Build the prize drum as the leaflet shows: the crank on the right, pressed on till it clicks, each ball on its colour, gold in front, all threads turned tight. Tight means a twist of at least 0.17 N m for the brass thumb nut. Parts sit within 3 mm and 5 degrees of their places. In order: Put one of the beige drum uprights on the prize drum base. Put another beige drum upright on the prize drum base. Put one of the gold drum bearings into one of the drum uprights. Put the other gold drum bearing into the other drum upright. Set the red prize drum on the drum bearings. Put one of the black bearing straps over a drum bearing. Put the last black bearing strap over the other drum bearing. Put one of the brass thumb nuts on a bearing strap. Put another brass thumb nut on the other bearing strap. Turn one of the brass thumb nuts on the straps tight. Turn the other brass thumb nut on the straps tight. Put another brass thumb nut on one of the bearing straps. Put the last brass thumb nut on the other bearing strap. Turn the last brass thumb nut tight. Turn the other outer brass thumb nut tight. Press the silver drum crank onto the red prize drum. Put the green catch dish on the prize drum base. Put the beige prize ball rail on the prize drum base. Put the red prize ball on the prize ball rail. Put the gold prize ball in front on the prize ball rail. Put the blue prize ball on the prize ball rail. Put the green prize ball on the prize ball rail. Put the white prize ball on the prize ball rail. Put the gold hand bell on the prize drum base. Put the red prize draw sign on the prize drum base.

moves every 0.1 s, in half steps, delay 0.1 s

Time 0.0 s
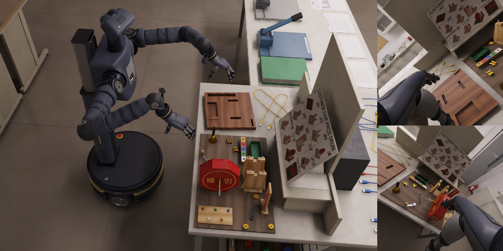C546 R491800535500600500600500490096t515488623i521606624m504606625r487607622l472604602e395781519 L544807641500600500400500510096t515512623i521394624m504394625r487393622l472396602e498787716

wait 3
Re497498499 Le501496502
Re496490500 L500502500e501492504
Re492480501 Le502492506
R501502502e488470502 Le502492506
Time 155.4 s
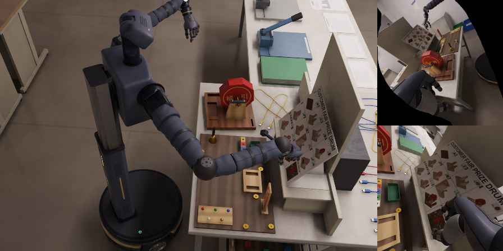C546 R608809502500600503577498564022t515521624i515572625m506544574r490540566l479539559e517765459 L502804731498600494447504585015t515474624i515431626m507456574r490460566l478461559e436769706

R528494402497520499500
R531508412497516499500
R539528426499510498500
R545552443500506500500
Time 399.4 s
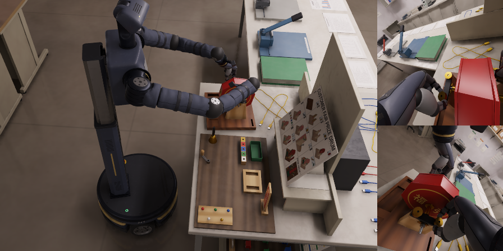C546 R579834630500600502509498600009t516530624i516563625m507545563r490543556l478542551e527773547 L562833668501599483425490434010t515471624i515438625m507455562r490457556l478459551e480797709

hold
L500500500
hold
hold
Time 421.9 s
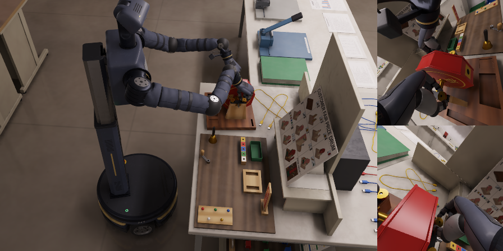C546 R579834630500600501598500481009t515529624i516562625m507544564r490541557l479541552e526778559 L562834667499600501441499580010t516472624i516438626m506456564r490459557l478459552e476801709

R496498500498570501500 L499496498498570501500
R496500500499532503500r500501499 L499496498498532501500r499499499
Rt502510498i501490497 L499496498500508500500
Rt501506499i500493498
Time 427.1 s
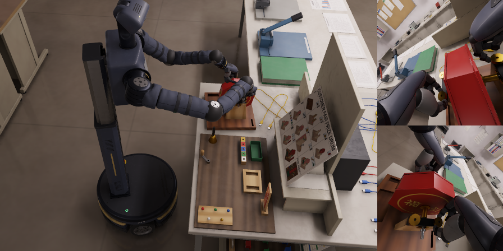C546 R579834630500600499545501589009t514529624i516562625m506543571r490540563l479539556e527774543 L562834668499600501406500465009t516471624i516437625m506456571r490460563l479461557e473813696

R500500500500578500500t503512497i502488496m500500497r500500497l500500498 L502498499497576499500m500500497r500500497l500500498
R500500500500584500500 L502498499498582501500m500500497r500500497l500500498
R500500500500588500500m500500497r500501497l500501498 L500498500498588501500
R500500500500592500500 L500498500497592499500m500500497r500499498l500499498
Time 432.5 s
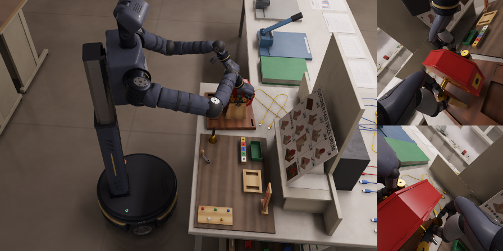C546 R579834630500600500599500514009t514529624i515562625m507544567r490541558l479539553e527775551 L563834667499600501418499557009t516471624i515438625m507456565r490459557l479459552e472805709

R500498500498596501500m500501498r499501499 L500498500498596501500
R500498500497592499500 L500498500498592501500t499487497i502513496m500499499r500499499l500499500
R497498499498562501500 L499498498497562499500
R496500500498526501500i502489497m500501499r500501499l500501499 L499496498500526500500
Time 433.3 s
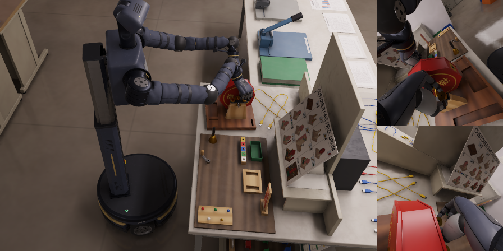C546 R579834630500600499578499437010t515529624i516563625m507545563r490543556l478541551e523777574 L563834667500600500486500599009t515471624i515438625m507455563r490458556l478458551e486795703

Rt502507498i501492498 Lt499492498i501508498
Rt500501500i500499500 Lt500499500i500501500
R500498500500482500500t500499500i500501500 L500498500500484500500t500501500i500499500
R500498500501438502500t500497500i500502500e517492432 L501500502502440499500t500503500i500498500
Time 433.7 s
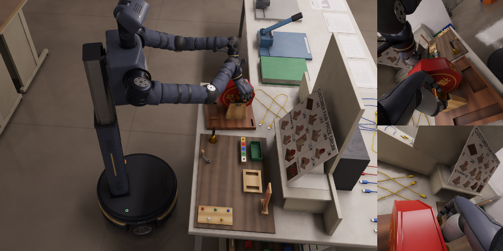C546 R579834630500600499579499438011t515529624i516564626m507545563r490543556l478541551e523777574 L563834667500600500484500599011t515472625i515437626m507455563r490458556l478458551e486795703

R500500500501404502500t500496500i500503500 L500500500503402501500t500503500i500497500
R499500498500392500500i500503500e515488392 L497500497500392500500t500504500i500496500e436556517
R499500498502390499500m500499502r500499502l500499501 L499500498499392498500e448560492
R499500498503392501500m500499505r500497503l500499503 L502502499500392500500t500501500m500501503r500501502l500501501
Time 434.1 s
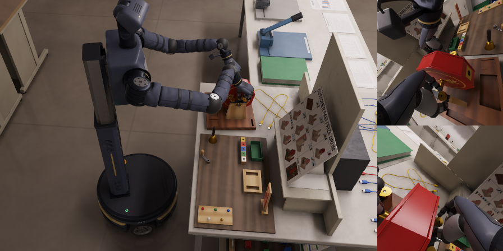C546 R579834631500600499600500505016t515525624i516567626m507545563r490543556l478541551e527775556 L562834667499600500424499565017t515475625i515433626m507455563r490458556l478458551e475803708

R500500500501396502500m500500506r500498506e500480438 L502500499500396500500m500501507r500503503l501502505
R500498500503410501500i499501500m499500506l501499506 L500500500502412499500m500502507r500501506l500501503
R502498499503426501500m499499505r500500503 L501502502502424499500m499500506r500501504l501502504
R500500500502432499500m500499504r500500502l500500503 L500502500503430501500m499500502l501502503
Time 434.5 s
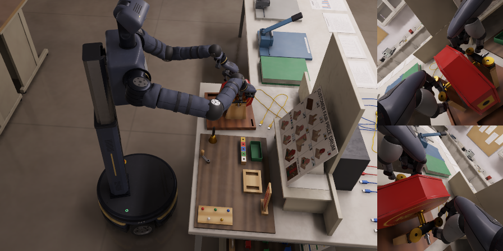C546 R579834630500600499572501570017t515525624i515568626m506544570r490540562l478540556e527772543 L563834668500600499400500498017t515476625i515431626m507457569r490460561l478460555e470812702

R502500499502432499500m500499503r500500502l500500502 L499502498503432501500m500500502r500500502
R502500499503432501500m500500502r500500502 L500500500503432501500m500500502r500500502l500500502
R500500500501432502500r500500502 L498502501501432502500r500500502
R498500501500446500500r500500502l501500501 L497502499501448502500m500500502r500500502l500500501e525496465
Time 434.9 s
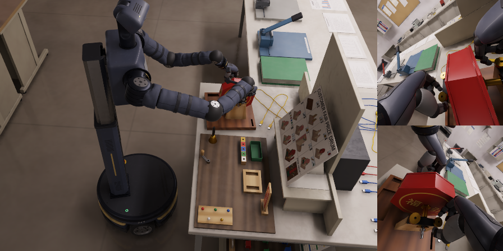C546 R579834630500600500528501596017t515524624i515569626m506543573r490540564l478540558e527774544 L563834668500600499414500448017t515476625i515431626m506457572r490460564l479461558e474815692

R499498503502472499500 L499502498503476501500m500500502r500500502l500500502
Rm500500501 L500500500503494501500
hold
hold
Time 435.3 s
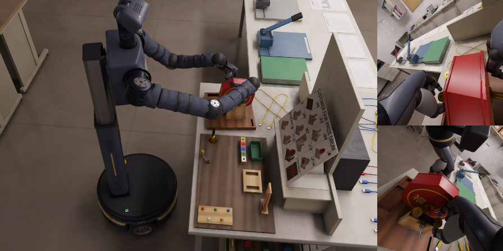C546 R579834631500600500510500600016t515524624i515569626m506543574r490540566l479540559e527776549 L563834668500600500425500434017t515476625i515431626m506457574r490460566l478461560e477815687

R500500500497502499500t500505500i500494500 Lt500494500i500507500
hold
Rt500505500i500494500 Lt500494500i500507500
R501500502t500501500 L500500500500502500500t500498499i500504499
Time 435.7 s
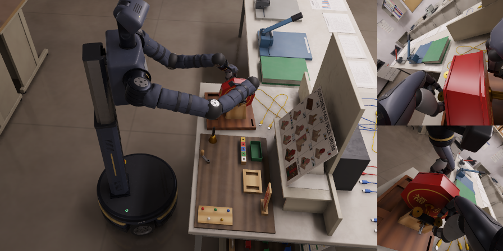C546 R579834631500600499511501599012t515527625i515565626m506543574r490540566l479540559e527776549 L563834668500600500425500434012t515473625i515436626m506457574r490460566l478461560e477814687

R501500502500502500500t500505498i501493498m500500499 Lt500493498i501508498m500500499l501500499
R500500500500506500500t501511497i502489497m500500497r500500497l500500498 L498500501500506500500t501488497i502512496m500500497r500500497l501500497
R502500499500530500500t501515496i502487496e502484478 L498500501498530501500t501485496i502515495
R502500499500556500500i502488496m500500497r500500497l500500497 L500500500498556501500m500500497r500500497l501500497
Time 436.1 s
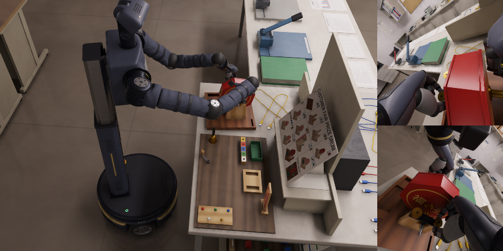C546 R579834631500600499516501599010t515527624i516562626m506543572r490540564l479540558e527776548 L563834668500600500421500439011t516472625i515437626m506457572r490460564l479461558e477815688

R499500498500568500500t501515496m500500497r500500497e501482468 L499500498500568500500t499485496m500500497r500500497l501499497
R500500500502570499500t502513497i501491497m500500497l501501498e496506478 L501500497500570500500i502513496m500500497
R500500500502570499500t504514497i501489497m500500497r500500497l501501498 L501500497498570501500t498486496m500500497r500500497l500500498
R500500500500574500500t505514497i501490497m500500497r500500497l500501498 L500500496497574499500i502512496m500500497r500500497l500500498
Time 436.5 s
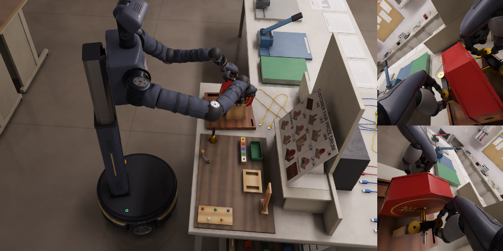C546 R579834630500600499562501579010t512527624i516561625m507543569r490540561l479540555e527773542 L562834668499600501401499484005t515469624i516440625m507456569r490460561l479460555e472813698

R499500503500580500500t506515496m500500497l500500498 L500500494497582499500
R498500505499586498500i501492497m500500497r500501497l500500498 L497498492496588501500t503495499i502511497m500500497r500499498l500499498
R498498505499592498500 L497498491496592501500t502497500m500500497
R497498503500594500500t507515496m500501498l500501498 L497500491498592501500t502496499r500499498
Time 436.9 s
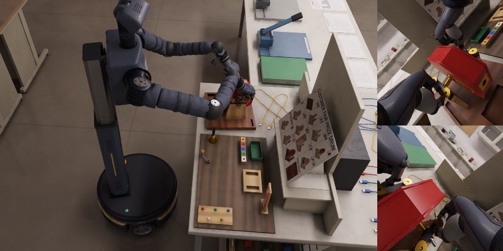C546 R579834630500600499596500528010t512528624i516561625m507544565r490540558l479541553e527775546 L563834668499600501411499546000t514460622i517447624m507456565r490460558l479460553e471807707

R499500503500596500500e495508585 L496500495498594501500t502495499i501507498m500499498r499499499l500499499
R499500503500596500500i502489497m500501498r499501499 L496500495498594501500t502495499i501505498
R496498501498594501500 L497500497498594501500m500499499r500499499l500499499
R496498501498574501500 L497500497498574501500t502494498i501505498r500498499
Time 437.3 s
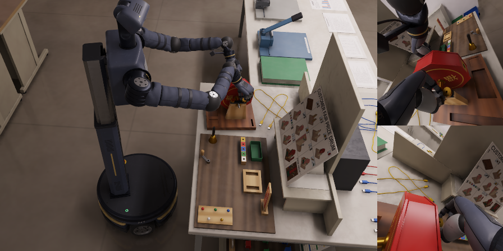C546 R580834630500600501591500458009t515529624i515562625m507545563r490541556l478542551e526777563 L563834668500600500462500593000t514459622i517451623m507455563r490459557l478459551e479800707

R496500501498536501500r500502499 L497500497498536501500t501503502i499495503m499501511r500501509l501502508
R496498500 L495500498t501501502i499497503r500502510
Lt501499502i499499502
Lt501496501
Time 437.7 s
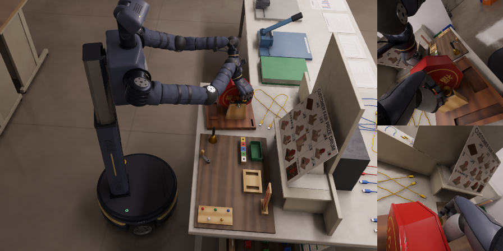C546 R579834630500600500578500437009t516530624i516563626m507545563r490543556l478542551e523778574 L563833667500600499486501599000t514462624i517449625m506457573r490460565l479461558e486795703

Rt502508498i501491497 Lt501504500i499490500
Rt500502500i500498500 L496504500503500501500t501513499i498476499
R498498501500488500500t500499500i500501500 L496504500503486501500t501513499i498475497
R498500501500444500500t500497500i500502500e516494439 L497504499503442501500i498476498
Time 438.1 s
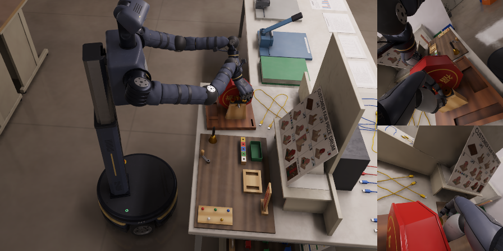C546 R579834630500600500579500438010t516530624i515564626m507545563r490543556l478542551e523778574 L563834667500600500485500599007t515468625i516437625m506456574r490460566l479461559e486795703

R499500498500406500500t500496500i500503500 L499502503503404501500t500504500i499496500
R497500497501394502500t500496500i500503500 L497500499500394500500i500502502
R499500496501396502500e508490405 L499498498500396500500i500507502e449540512
R499502498501394502500t499500500i500502499m500499505r500499502l501498502 L502500499502396499500i500506501
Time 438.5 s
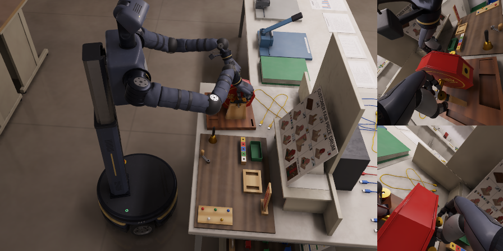C546 R579834630500600499600500501016t516525624i515568626m507545563r490543556l478542551e526777557 L562834667499600500426499567019t515475624i515426625m506456574r490460566l479461559e475802709

R500502500501394502500t499500500m500499506r500498506l501498505e500480432 L503500501502396499500
R502500499502408499500m500500507r500498504l500499504 L501500502502408499500i500503500
R502498499502424499500m500500506l500499504e499488475 L500500500502422499500
R500500500503430501500m500500505r500498503 L500502500502428499500
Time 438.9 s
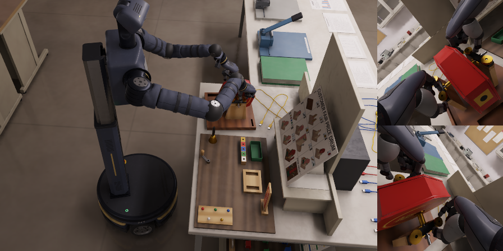C546 R579834630500600498574501568016t515525624i515569625m507544569r490541560l478540555e527773543 L563834668499600500400499501017t515475624i515430625m506457574r490460566l479461559e471809705

R502500499503432501500r500498504l501499503 L500502500503430501500
R502500499501432502500 L500500500501432502500
R502500499500432500500m499500501r500500502 L500500500501432502500
R498500501502442499500l500500501 L501500502503442501500
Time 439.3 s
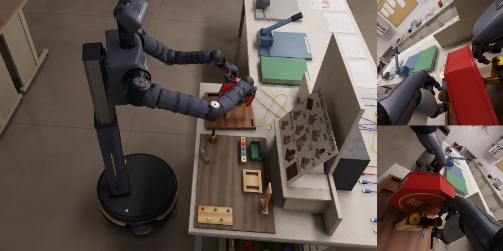C546 R579834630500600499530501595016t515525624i515569625m507544573r490539564l479539558e527774544 L563834668500600499413499451017t515475624i515431625m506457574r490460566l479461559e474813695

R496500501502468499500r500501501 L500500500503470501500
R498500501500490500500i499500500r500501501
Rr500501501
hold
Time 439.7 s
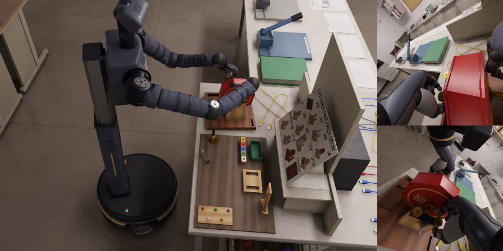C546 R579834630500600500510500599016t515525624i515569625m506543574r490540565l479539559e526777548 L563834668500600500425500434017t515475624i515431625m506457574r490460566l479461559e477813689

R501500502t500504500i500496500r500500501 Lt500495500i500505500
L498500501
R499500503498502501500t500504500i500496500 L498500501t500495500i500505500
Rt500499500i500496500 L498500501t500501500i500505500
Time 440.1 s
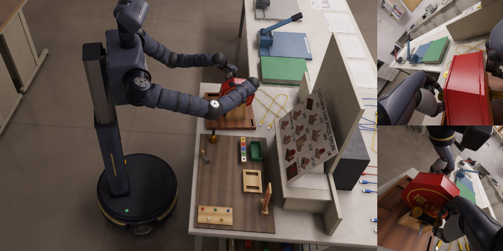C546 R579834631500600500510500599012t515527624i515566625m506543574r490540566l479539559e526777549 L562834668500600500424500435012t515473625i515434625m506457574r490460566l479461559e477813689

Rt500498500i500496500 Lt500498499i500502499
R500500500i500496500 Lt501493498i501506498r500500499l500500499
R502500499500512500500i500495500 L500500500500512500500t501487497i502510497m501500497r500500497l500500497
R501500497499540498500t500502500i500499500e504482471 L500500500500540500500t501491498i501506498
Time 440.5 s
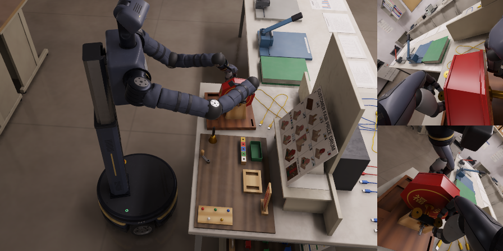C546 R579834631500600499512501599013t515525624i515562625m506543574r490540566l479539559e527777549 L562834667499600500424499435011t515472624i515436625m506456574r490460566l479461559e477813689

R501500497499562498500t501508499i501494498m500500499r500500499l500501499 L500500500500562500500m500500497r500500497
R499500498502568499500t502513497i502490496m500500497r500500497l501501498e502484470 L500500500500568500500i500506498m500500497r500500497l501499498
R500500500502570499500t502513497i502488496l501501497 L501498502498570501500t500490498i501508498m500500497l501499498
R500500500500572500500t502513497i502487496m500500497r500500497 L501498502498572501500t499489497i501510497m500500497r500500497l501499498
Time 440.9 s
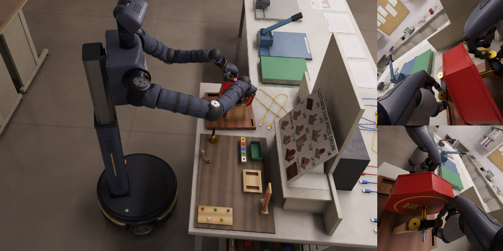C546 R579834631500600499554501584010t514527624i516562625m506544572r490540564l479539558e527773543 L562834668499600501403499475010t516471624i515436625m506456569r490460562l479460556e473813697

R502500499500576500500m500500497r500500497l500500498 L502500499497576499500t499488497i502512497m500500497r500500497l500500498
R500500500500582500500m500500497r500500497l500500498 L500500500497582499500m500500497l500500498
R500500500500588500500m500500497r500500497l500500498 L500500500497588499500m500500497r500499498l500500498
R500500500500594500500 L499500498498592501500m500500497r500499498
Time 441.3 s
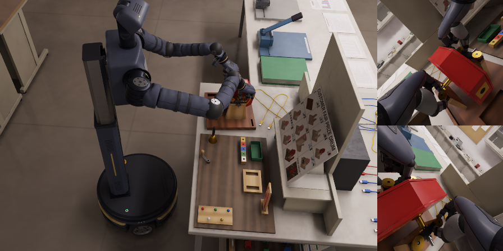C546 R579834630500600499592500540010t514528624i516562625m506544569r490540561l479540555e527772545 L562834668499600501406499534009t516470624i515436625m507456566r490460559l479460553e471808707

R500500500500596500500m500500497r500501497l500501498 L499500498498594501500m500499498l500499499
R500500500499594498500e493506586 L500498500498594501500
R497500499497594499500m500500497l500501498 L499498498498594501500m500499499r499499499l500499499
R497500499498592501500m500500497r499501498l500501498 L499498498497592499500
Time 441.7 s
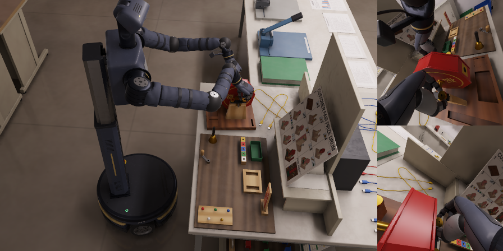C546 R579834630501600500595499470010t514528624i516562625m506544565r490541558l479541553e527775560 L563834668499600501451499587010t515470624i515436625m507455563r490459557l479459552e477800708

R496498500498564501500 L497498499497562499500
R496500500498526501500 L497498499500524500500t500490497i502511497r500498499
Rt503509498i501490497m500501499r500502499 Lt500494498i501507498
R496498500t502505499i500494498m500501500 L497498499500500500500t500496499i501505499m500500501r500499500
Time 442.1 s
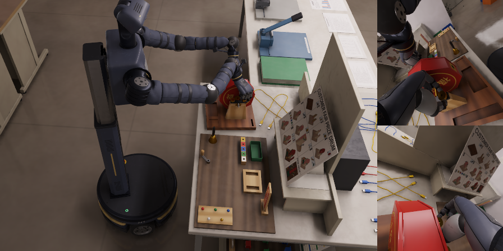C546 R579834630500600499578499437010t515528624i516562625m506544563r490542556l478542551e523776574 L562834667499600500486500599010t515471624i515436625m507455563r490458556l478458551e486794703

Rt502506499i500493498m500500502r500501501l501500501 Lt500495499m500501502r500500502l500500501
Rt501506499m500500502l500500501 Lt500495499m500500502
Rt500502499i500497499m500500501r500499500 Lt500498500i500502500m499500500r500501500
R498500501500498500500t500499500i501500500m500500499r500500499l500500499 L500498500500498500500t500501500i499500500m500499499r500500498l500500499
